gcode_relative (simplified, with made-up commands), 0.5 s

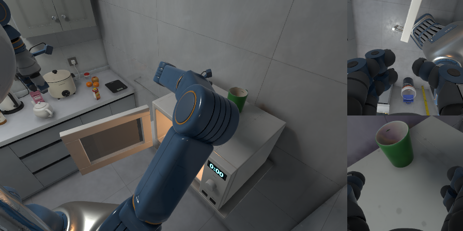R 497 -390 1454, 31 -79 -53, -94 -19 -26, 104, tips 0 -64 116, 15 63 118, -15 63 118. L 348 176 1553, 9 -6 -99, -57 -82 0, 19, tips 0 21 114, 15 -21 116, -15 -21 116. Camera -121 -284 1866, 76 5 -65, 8 -100 1

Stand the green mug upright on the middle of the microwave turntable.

T1 G91 G1 X16.5 Y0.3 Z-16.0 A-14.4 B10.6 C6.1 S104.7
T2 G91 G1 X0.0 Y0.0 Z0.0 A0.0 B0.0 C0.0 S14.9
T2 M100 (thumb) 0.0 3.5 2.2
T2 M100 (index) 0.0 -2.1 1.4
T2 M100 (middle) 0.0 -2.1 1.4
